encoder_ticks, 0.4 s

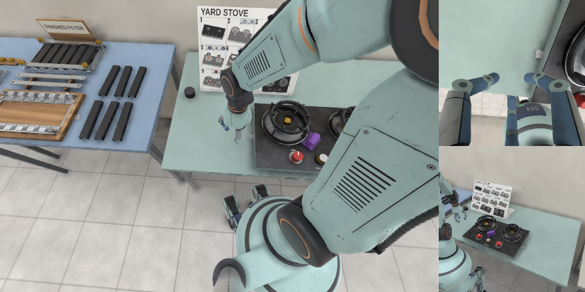R joints -10 3 133 -7 36 146, 304 45 127, -1 -4 -100, -65 -76 4, 50, tips 0 -33 147, 28 17 146, -28 17 146. Torso joints 220. Base. Head -17 66. Camera 31 192 664, 39 -12 -91, -29 -96 0
1935,2081,3557,1968,2455,3710,50,0,-33,147,28,17,146,-28,17,146,220,0,0,2048,1853,2797

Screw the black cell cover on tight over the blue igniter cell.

1915,2201,3387,1978,2504,3634,70,0,-44,146,37,22,146,-38,22,146,220,0,0,2048,1852,2795
